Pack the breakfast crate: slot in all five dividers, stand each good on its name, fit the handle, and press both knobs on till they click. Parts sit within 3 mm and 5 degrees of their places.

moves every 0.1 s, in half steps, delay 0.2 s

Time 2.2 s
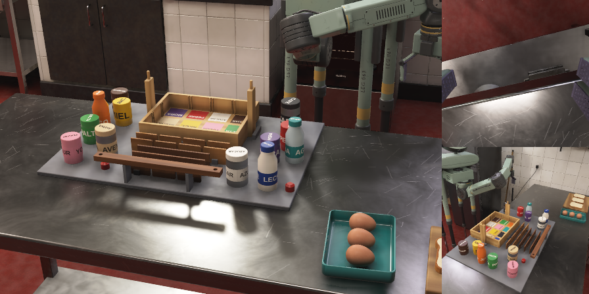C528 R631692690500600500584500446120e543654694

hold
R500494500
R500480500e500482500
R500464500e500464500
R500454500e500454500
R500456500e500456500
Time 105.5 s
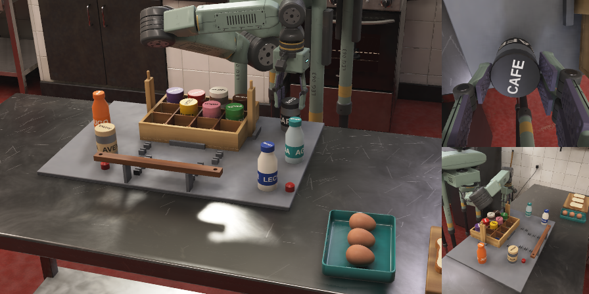C528 R536695676500600500412500547051e448647694

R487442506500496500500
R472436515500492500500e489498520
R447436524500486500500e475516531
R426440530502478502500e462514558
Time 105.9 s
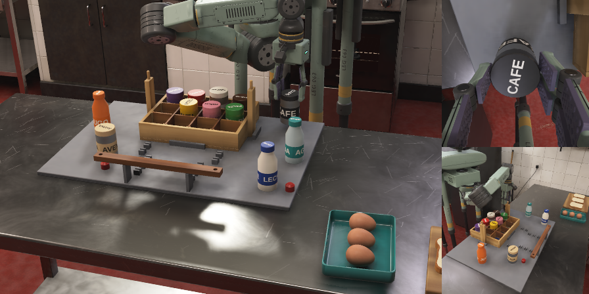C528 R535688677500600500411500546050e448645696

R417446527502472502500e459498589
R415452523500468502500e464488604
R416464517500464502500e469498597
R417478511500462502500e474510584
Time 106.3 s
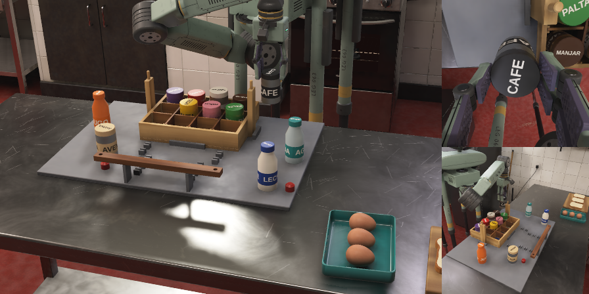C528 R521675682501600500405501532051e441647709

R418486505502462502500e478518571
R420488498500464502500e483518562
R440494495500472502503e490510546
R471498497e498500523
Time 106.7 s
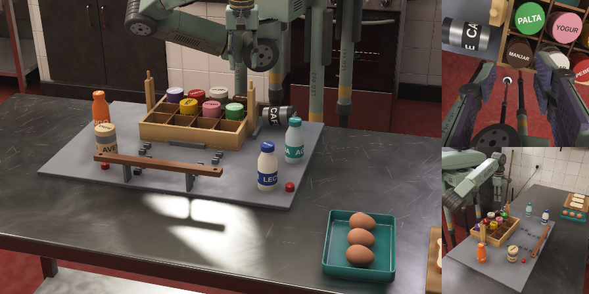C528 R502669685501600500400501504040e434649728

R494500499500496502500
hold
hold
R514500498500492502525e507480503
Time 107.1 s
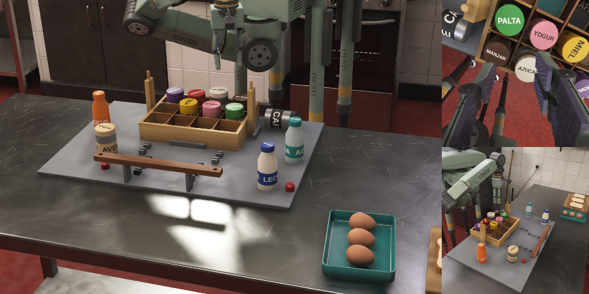C528 R495668684500600500400500492043e433650734

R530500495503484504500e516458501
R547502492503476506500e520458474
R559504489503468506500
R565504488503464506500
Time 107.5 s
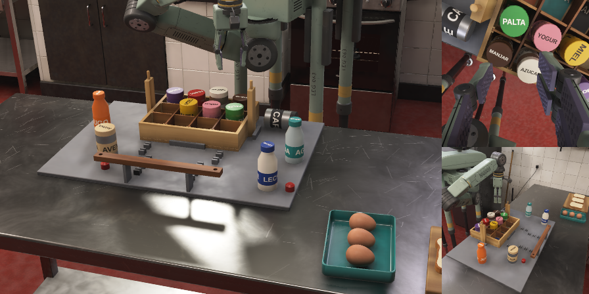C528 R497668683499600501401499485054e435646734

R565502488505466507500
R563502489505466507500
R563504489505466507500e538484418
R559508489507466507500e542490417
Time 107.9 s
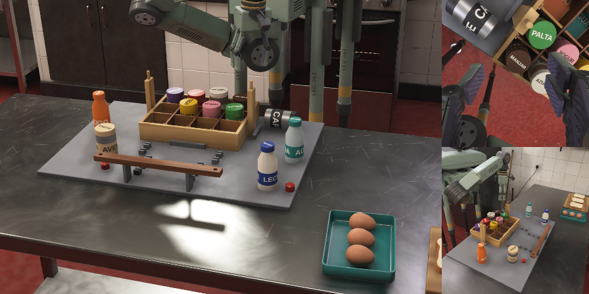C528 R511668681493600503408494461068e441639720

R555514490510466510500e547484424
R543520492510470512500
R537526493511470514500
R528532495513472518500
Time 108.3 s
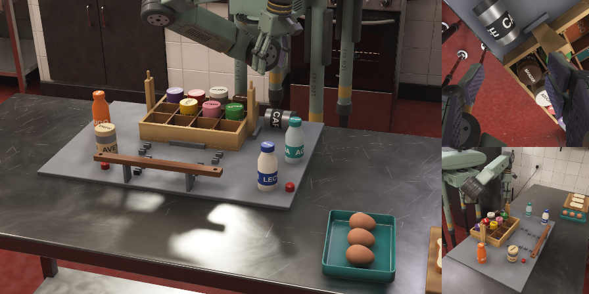C528 R524670679485599506421492439068e451635703

R520536496516476520500
R514540498516478522500
R508546499516480522500
R504546499518480523500
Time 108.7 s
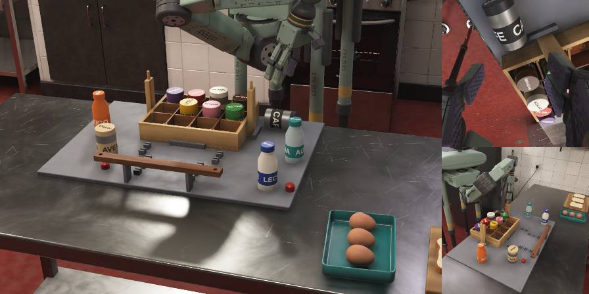C528 R530677678470595511437489423068e462631691

R502548500518482523500
R504548499520482523500e549504459
R502546500520484521500e552500464
R502544500520484521500e551498468
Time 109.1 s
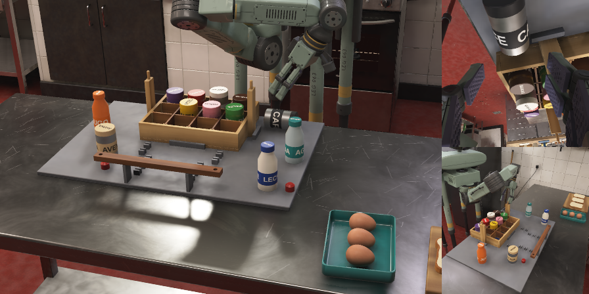C528 R532687678451585518452491413068e472632681

R502540500517486517500e548500471
R502528500512490512500e535502480
R502518500510494508500e524502488
R500508500
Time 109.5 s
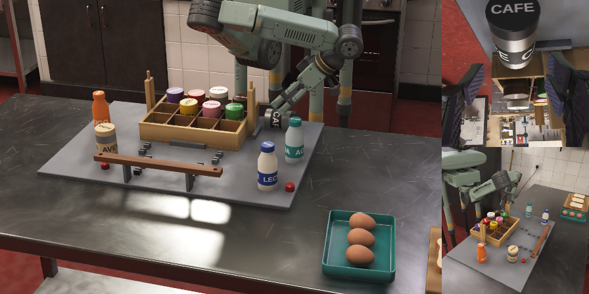C528 R532697678436573523463497407068e484632674

hold
hold
R500516500
R500534500500502500500
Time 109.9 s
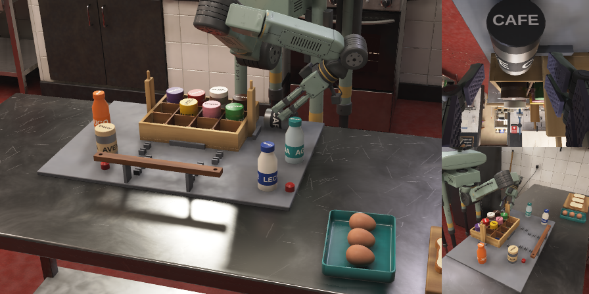C528 R532699678432569525466500406068e487632672

R500540500
R500536500
R500526502
R500516500
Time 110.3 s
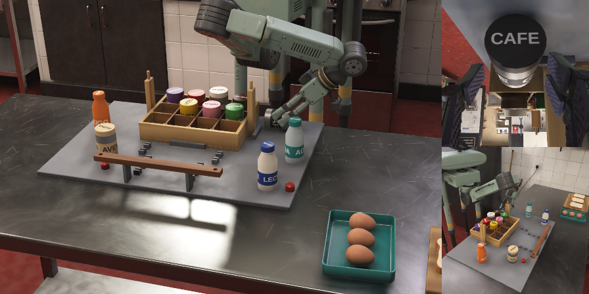C528 R532705678433569525465500406068e488635670

R500508500
hold
R500500500
R500500500500500500475
